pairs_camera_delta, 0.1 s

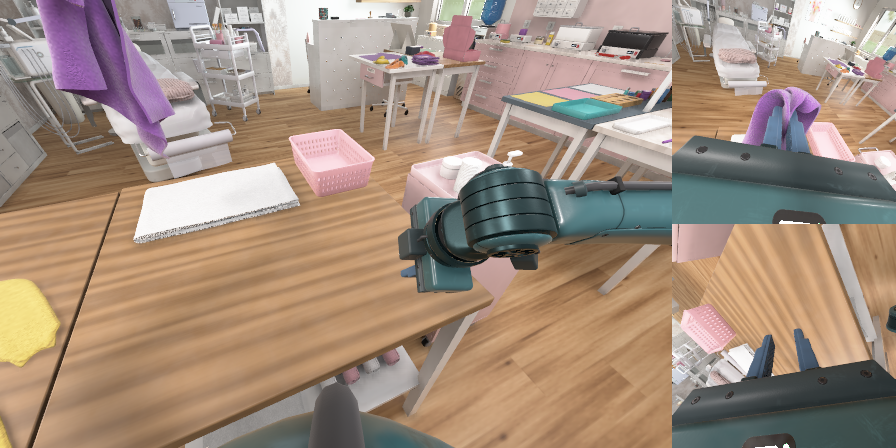R 114 57 421, -13 32 94, 0 95 -32, 28. L -352 -336 334, -15 -43 89, 99 -11 11, 8. Base. Head 0 40. Camera 1281, 0 -77 -64

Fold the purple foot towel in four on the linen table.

R: position x=+0 y=+0 z=+0 | L: position x=+45 y=-4 z=-7 rotation rx=+0.0 ry=+3.6 rz=+3.0 grip=-1 | base forward=+0 left=+0 turn_left=+0.0
